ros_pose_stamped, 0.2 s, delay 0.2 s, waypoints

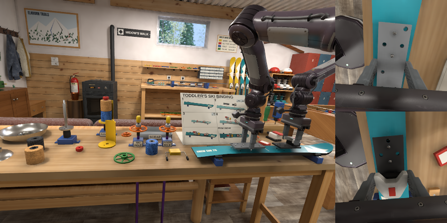R 373 -171 95, -1 0 -100, 94 -34 -1, 57. L 449 42 75, 0 -2 -100, 94 -33 0, 51. Base. Camera -4 725 385, 85 -46 -24, -46 -88 6
right_pose: {position: {x: 0.3727, y: -0.1709, z: 0.0950}, orientation: {x: -0.818, y: -0.574, z: 0.002, w: 0.004}}
right_gripper: {position: 0.0571}
left_pose: {position: {x: 0.4488, y: 0.0424, z: 0.0755}, orientation: {x: 0.816, y: 0.578, z: -0.006, w: 0.005}}
left_gripper: {position: 0.0508}
base: {forward: 0.0000, left: 0.0000, turn_left: 0.000}

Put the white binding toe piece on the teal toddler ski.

right_pose: {position: {x: 0.3724, y: -0.1701, z: 0.0964}, orientation: {x: -0.820, y: -0.572, z: 0.002, w: 0.004}}
right_gripper: {position: 0.0473}
left_pose: {position: {x: 0.4492, y: 0.0435, z: 0.0745}, orientation: {x: 0.816, y: 0.578, z: -0.006, w: 0.006}}
left_gripper: {position: 0.0409}
base: {forward: 0.0000, left: -0.0001, turn_left: 0.000}
